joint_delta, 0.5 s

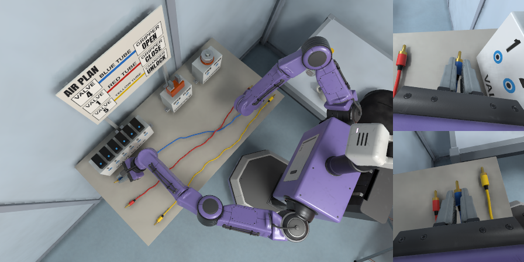R joints 132 12 32 114 -35 -103 22, 395 -253 54, -14 -72 -68, -98 19 0, 14. L joints 90 27 66 43 30 80 71, 746 444 50, 40 68 -61, 86 -50 0, 14. Torso joints 709. Base. Camera 417 325 1188, 13 -22 -97, -86 -51 0

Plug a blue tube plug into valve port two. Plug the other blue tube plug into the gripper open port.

R504461648437375438303486 L620704510844495401404486 B500500500
